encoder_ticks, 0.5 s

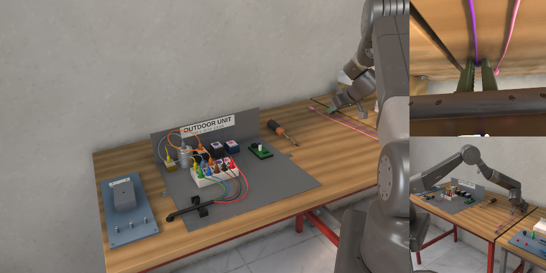R joints 78 71 46 49 34 109, 268 -769 796, 52 -48 -71, 67 74 0, 11. Torso joints 438. Base. Camera 168 496 1333, 43 -78 -46, -89 -44 -10
2940,2854,2573,2601,2433,3292,11,438,0,0,2048

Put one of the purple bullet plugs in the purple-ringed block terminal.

2947,2807,2608,2601,2456,3251,0,438,0,0,2048
